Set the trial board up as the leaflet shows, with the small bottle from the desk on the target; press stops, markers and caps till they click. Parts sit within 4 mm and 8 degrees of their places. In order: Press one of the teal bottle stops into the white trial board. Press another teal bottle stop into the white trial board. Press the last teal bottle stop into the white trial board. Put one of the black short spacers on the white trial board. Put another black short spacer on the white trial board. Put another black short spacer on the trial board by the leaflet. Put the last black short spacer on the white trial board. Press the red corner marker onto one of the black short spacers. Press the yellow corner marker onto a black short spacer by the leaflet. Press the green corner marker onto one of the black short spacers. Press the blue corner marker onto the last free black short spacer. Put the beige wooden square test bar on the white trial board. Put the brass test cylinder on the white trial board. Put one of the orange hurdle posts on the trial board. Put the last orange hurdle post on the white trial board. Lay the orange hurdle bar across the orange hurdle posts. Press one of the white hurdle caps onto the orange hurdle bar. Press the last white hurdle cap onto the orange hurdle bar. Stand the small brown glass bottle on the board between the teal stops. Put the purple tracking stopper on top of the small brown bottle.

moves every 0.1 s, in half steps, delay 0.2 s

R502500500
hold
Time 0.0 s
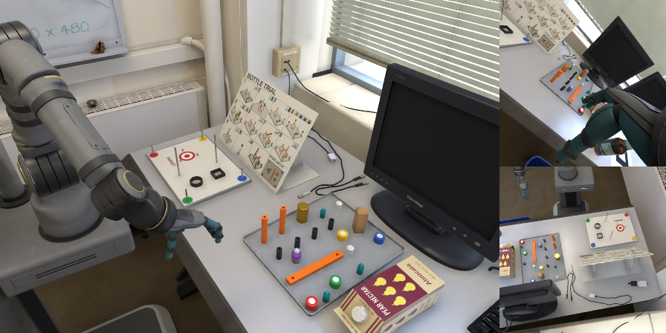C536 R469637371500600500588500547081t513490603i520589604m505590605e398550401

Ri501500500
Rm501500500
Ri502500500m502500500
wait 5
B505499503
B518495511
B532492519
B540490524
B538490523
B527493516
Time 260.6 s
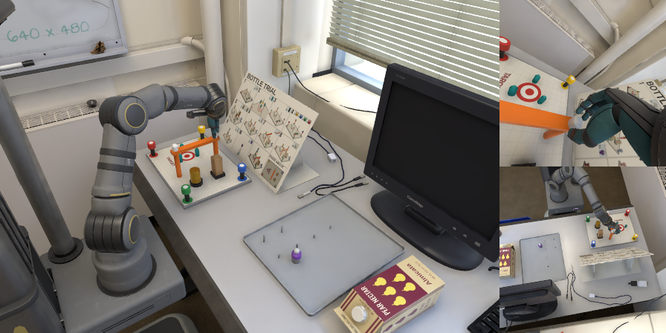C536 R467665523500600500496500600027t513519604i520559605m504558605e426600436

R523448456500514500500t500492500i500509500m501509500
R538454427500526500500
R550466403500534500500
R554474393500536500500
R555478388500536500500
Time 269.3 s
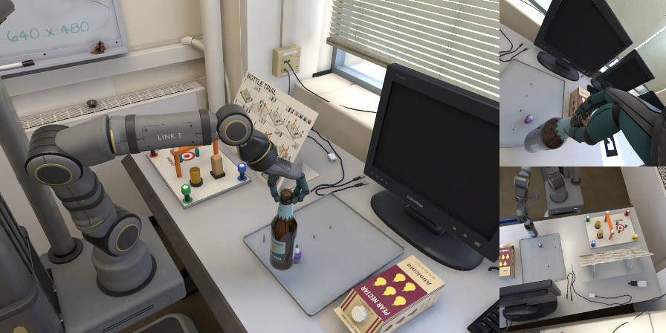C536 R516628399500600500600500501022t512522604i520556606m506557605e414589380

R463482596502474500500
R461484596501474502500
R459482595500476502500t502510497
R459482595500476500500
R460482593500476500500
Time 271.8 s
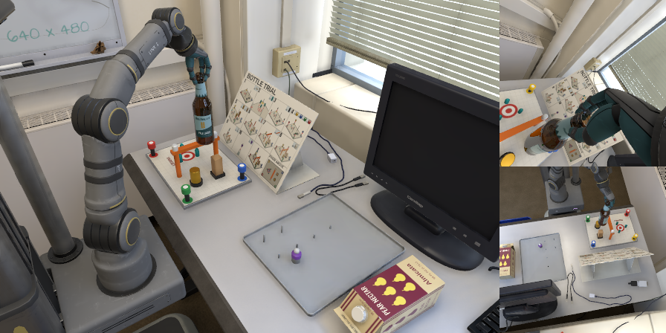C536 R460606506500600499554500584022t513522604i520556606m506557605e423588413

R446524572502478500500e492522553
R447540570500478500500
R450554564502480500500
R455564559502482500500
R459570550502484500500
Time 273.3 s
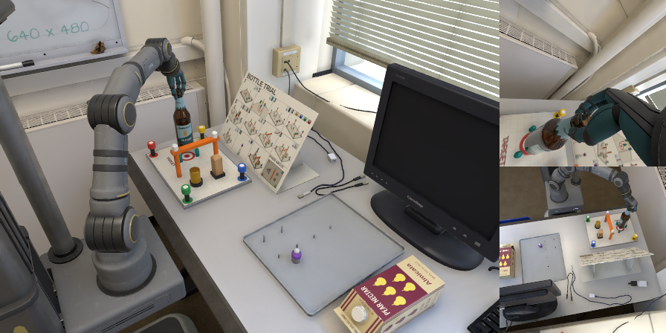C536 R437633535500600500527500596022t513522604i520556606m506557605e421597433

hold
hold
hold
R503496497
hold
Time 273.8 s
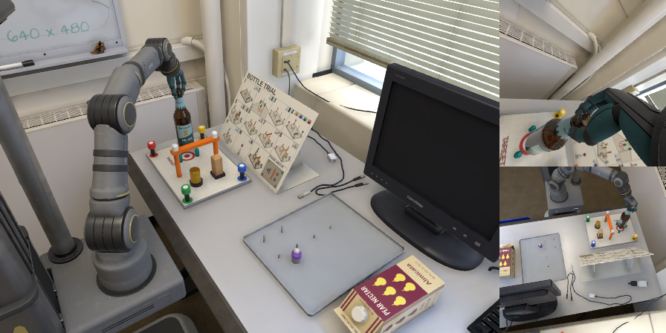C536 R437633535500600500527500596022t513522604i520556606m506557605e421597433

hold
hold
R500500498
R500502498t500510498i499494498
R500506500
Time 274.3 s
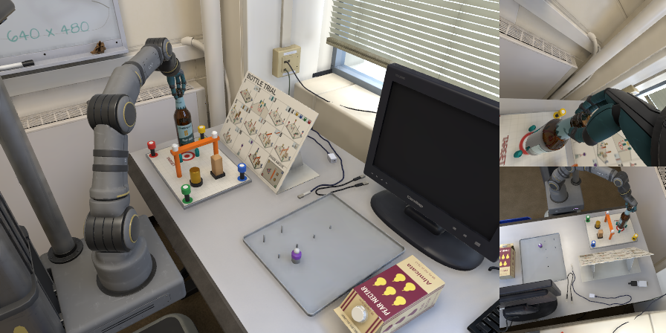C536 R438633535500600500527500596022t513522604i520556606m506557605e421596432

R500508500
R500512500
R500514498
R500516498
R500516498
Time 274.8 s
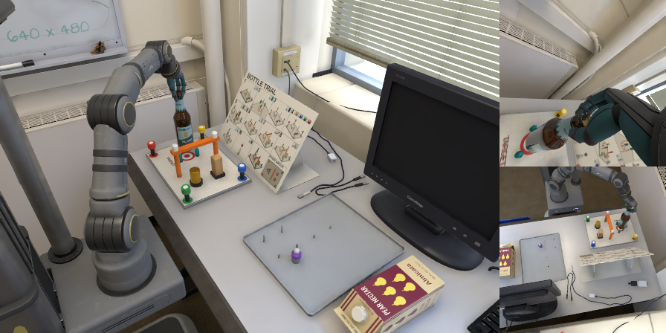C536 R437635535500600500527500596022t512521604i520555605m506557605e421596432

R502516499
R502512499
R502508499
R500506498
hold
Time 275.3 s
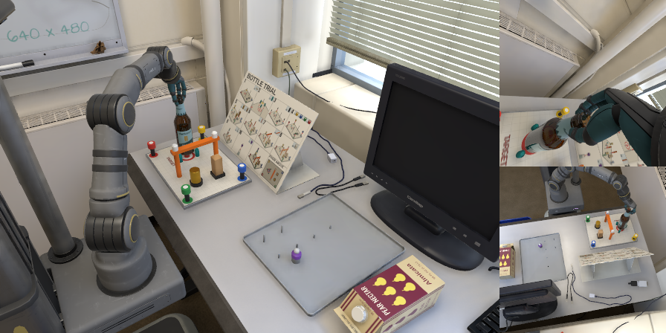C536 R437639535500600500527500596022t512521604i520555605m506557605e420596432

hold
hold
R500500498
R499504498
R499510498
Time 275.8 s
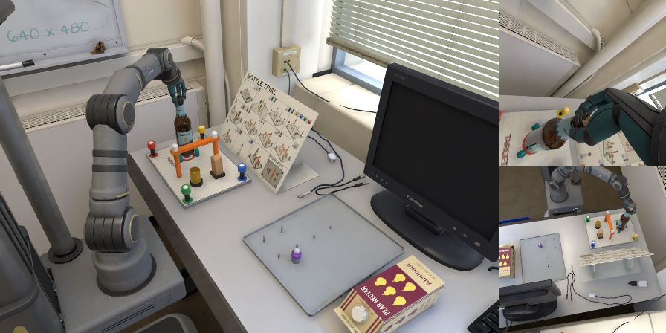C536 R437640535500600500527500596022t512521604i520555605m506557605e420596432

R500514498t502511498m499496499
R500516498
R502516499
R502510499
hold
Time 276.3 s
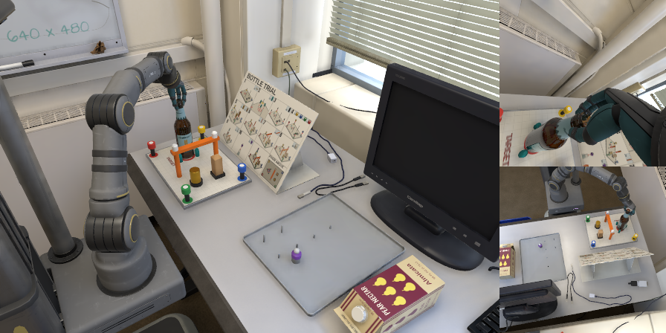C536 R437643535500600500527500596022t513522605i520555605m505557605e420596432

hold
R500500500t501508498i500495499m500497499
R500498498t500503500i500498500m500499500
R500496498t500499500i500501500m500501500
Rt500499500i499501500m500501500
Rt500498500i500502500m500502500
Rt500498500i500503500m500503500
Rt500494500i500506500m500506500
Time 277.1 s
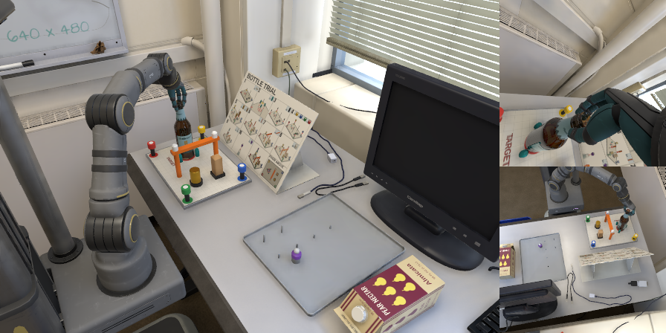C536 R436644535500600500527500596025t512520605i520557606m505558605e420596432

Ri500506500m500506500
Ri500505500m500504500
hold
hold
hold
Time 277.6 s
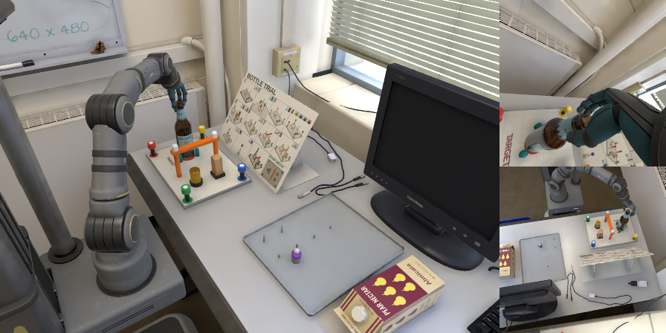C536 R436644535500600500527500596038t512514605i520564606m505565605e420596432

hold
R502476499
R505450495
R517430479502504500500
R532432460500508500500
R550458434500514500500
R565494415500518502500
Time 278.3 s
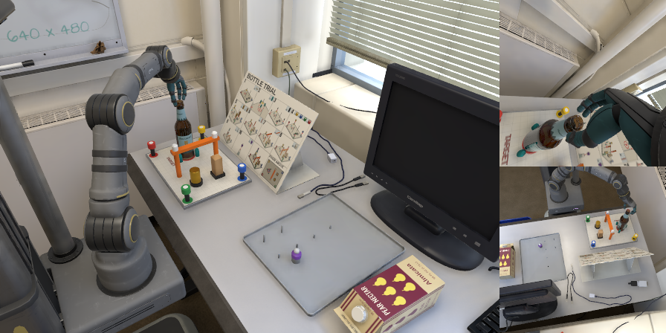C536 R437636534500600500528500596039t512514605i520565606m505565605e420595431

R574520402500522502500
R575530400500522500500
R572534402498522500500
R574534402498522500500
R574536402498522500500
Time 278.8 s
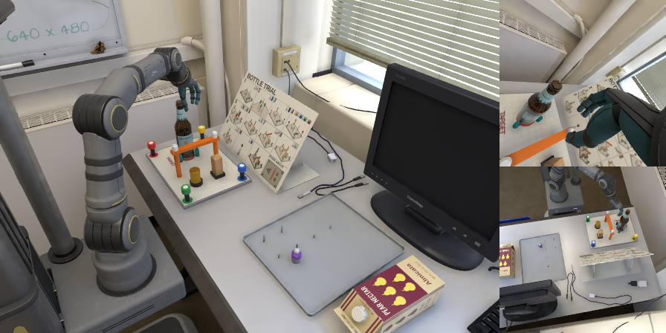C536 R451635515500600501541499591039t512514605i520565606m505565605e421589414

R576536403498522500500
R574538404500520500500
R574538404500520500500
R574538402498522500500
R574536402498522501500
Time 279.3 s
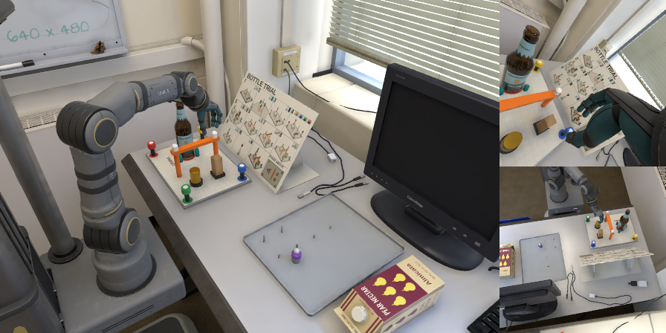C536 R469643492500600501557499582039t512514605i520565606m505565605e421586399

R574536404498522501500
R574536404500520500500
R574538404500520500500e502502476
R574538404500522500500
R574538404498522500500
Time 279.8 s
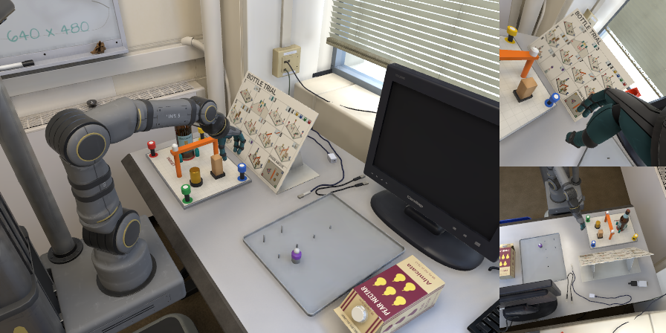C536 R486652469500600500570500571039t512514605i520565606m505565605e420587391

R574538404498522500500
R572540404498520500500
R574540404498522500500
R574544404500522500500
R573546406500522500500
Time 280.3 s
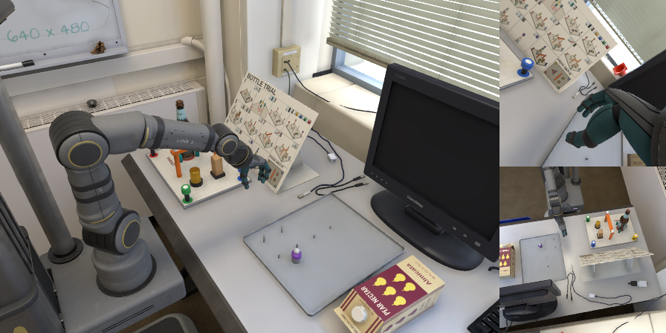C536 R502661447499600500581500558039t512514605i520565606m505565605e421587390

R571546406499520498500
R571546406499520498500
R570546410499520498500
R567548417500518498500
R550548438500514498500
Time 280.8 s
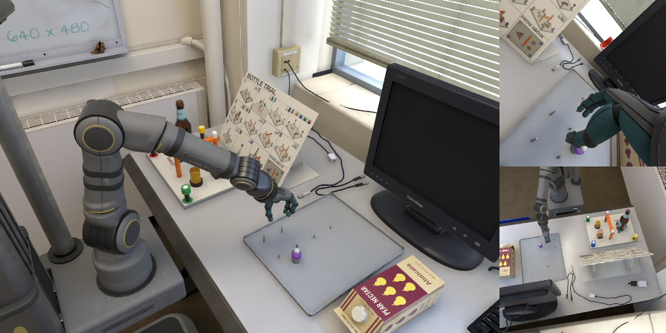C536 R519672424499600500590501544039t512514605i520565606m505565605e429588404

R530544462
R514530485500504500500
hold
hold
hold
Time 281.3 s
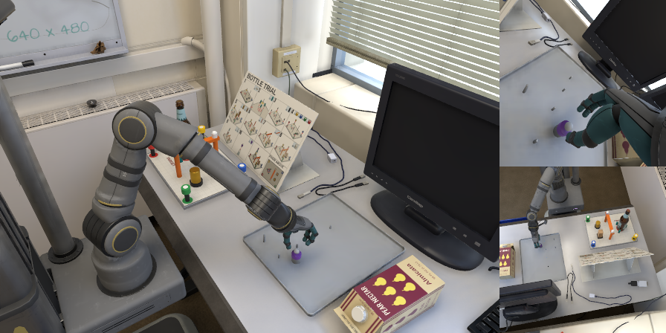C536 R529682411500600500594500535039t512514605i520565606m505565605e442593413

hold
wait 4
R500500502
hold
hold
hold
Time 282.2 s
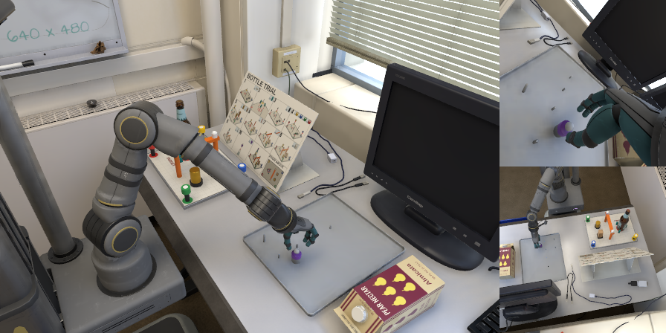C536 R529683411500600500594500534039t512514605i520565606m505565605e442593414

R498516500
R498532500
R498544500
R500542498t500505500i500497500m501497500
R500532498t500507500i500494500m501495500
R500518500m500495500
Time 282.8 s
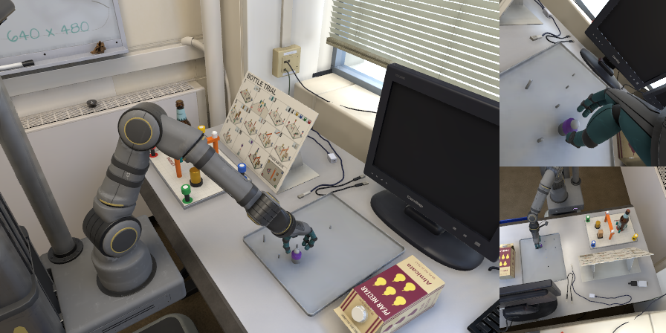C536 R529687412500600500594500534039t512514605i520565606m505565605e444594414

Rt500506500i500494500m500495500
R500502500i500495500m500495500
Rt501505499i500497499m500498499
Rt501515496i499493498m500493498
Rt503524491i499489496m499490496
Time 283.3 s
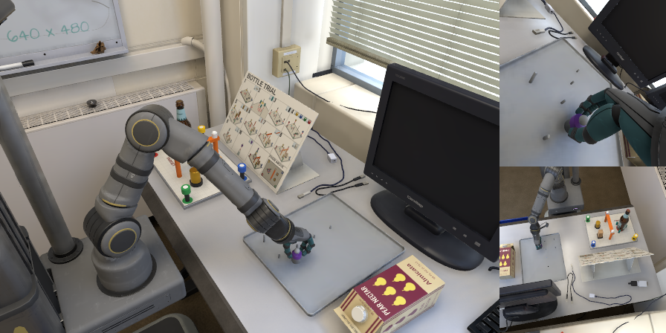C536 R528692412500600500594500534024t512522605i520557606m505559605e447595415

R500496500
R502474500t502521492m499489496
R500450502t501513496i498493498m500492497
R494424509
R484414523498498500500t501514496
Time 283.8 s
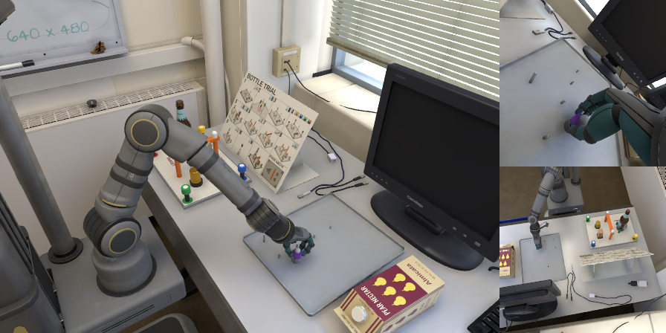C536 R528691411500600500594500534019t513525604i521555605m505558605e446595414

R466418548498492500500t500512497i499494499m500494498
R449430570500484500500t500513496m500493498
R435444585500478502500t501515496i499493499
R429456592501476502500t501514496
R430460597500478500500t501512497i499494499m500493498
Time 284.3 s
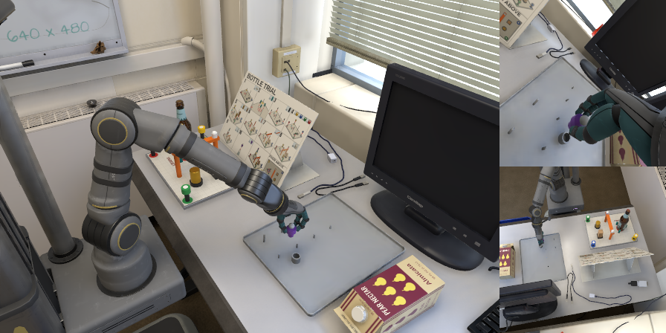C536 R523673419501600500592500539020t513524604i520555605m505557605e431588407

R430458597500478500500t500510497i499495498m500495498
R430456597500480500500t500508498i500496499m500496499
R428458596500478502500t500506498i500497499m500497499
R428460596500478502500m500496499
R428458596500478500500t501507498
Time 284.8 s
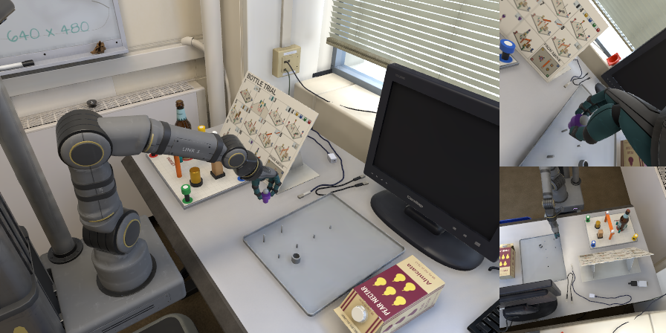C536 R506662442501600500584500555020t512524604i520555605m505558605e422587390

R428458596502480500500t501510498i499496499m500495498
R430458597502478500500t501513496i499494498m500493497
R430460597501478502500t501514496
R431460595500478502500m500493498
R428460596500478502500t501514496i499494498m500492498
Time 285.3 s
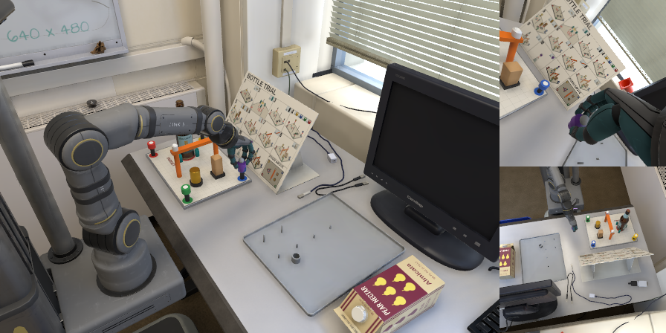C536 R489653465501600500573500568020t512524604i520555605m505558605e420587389

R428460596502478500500t501516495i499493498
R430460597502478500500
R430460597502478500500t502515495m500492497
R430460597500478500500
R428462596500480500500t501512497i499495499
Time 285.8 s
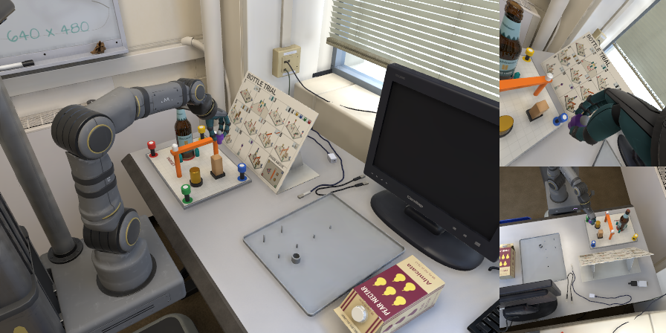C536 R472643488500600500560500580020t512524604i520555605m505557605e421586397

R428464596502480500500t501513496i499494498
R428466596502478500500
R430468597502478500500m500493497
R430470597502478500500i499495499e491524580
R430472597502478500500
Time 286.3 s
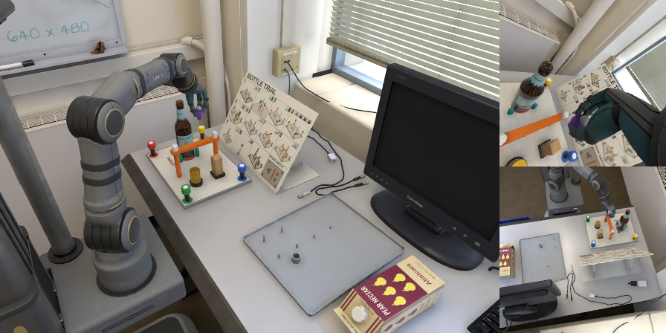C536 R455634511500600499545500589020t512524604i520555605m505557605e422588412

R433476591502480500500t502516495i498493498m500492497
R449494568502484500500
R467510544502490500500
R487512520i499493498
R496506507t501511497i499495499m500494498
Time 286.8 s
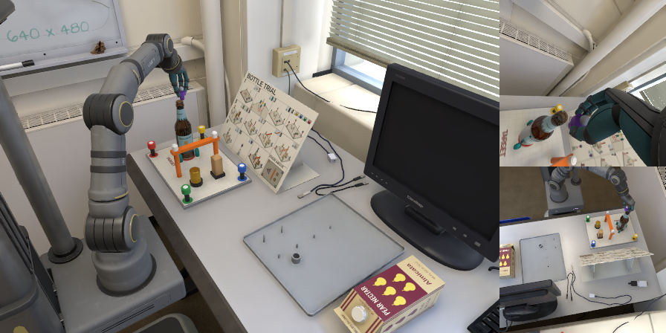C536 R439629532500600499530500595020t512524604i520555605m506557605e420595431

hold
hold
hold
hold
hold
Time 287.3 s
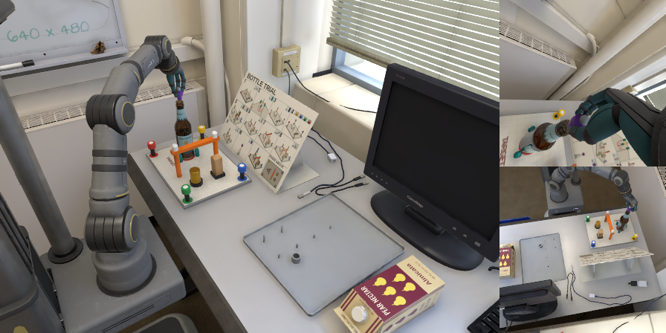C536 R437631535500600500528500596020t512524604i520555605m506558605e420597433

hold
R503498497t501510498
hold
R503498497
R503498497i500496499
Rt501509498m500495499
Rt501508498i500497499
Rt501507498m500496499
